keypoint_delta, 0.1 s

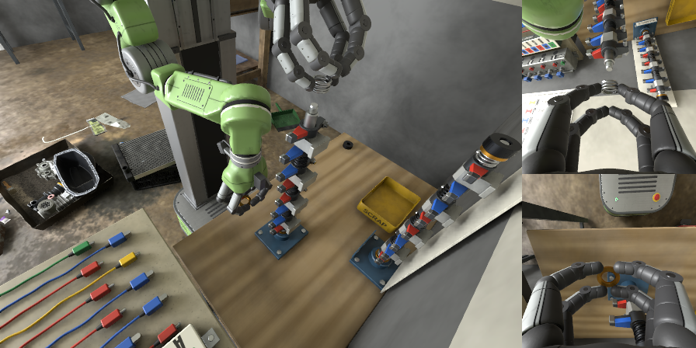R -12 476 326, 0 100 -1, 74 1 67, 12, tips 19 -14 130, 18 14 130, -18 9 129, -18 -10 130. L 89 132 283, 29 74 -60, 90 0 44, 19, tips 18 18 147, 18 -17 146, -18 -6 142, -18 6 143. Base. Camera 1285, 4 75 66, 100 -5 0

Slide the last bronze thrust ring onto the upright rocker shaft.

R499483500510499507492499491t500503498i500494497m500498499r500504498 L500483500487500493514500506t500489496i499517494m500505498r500495498 B500500500
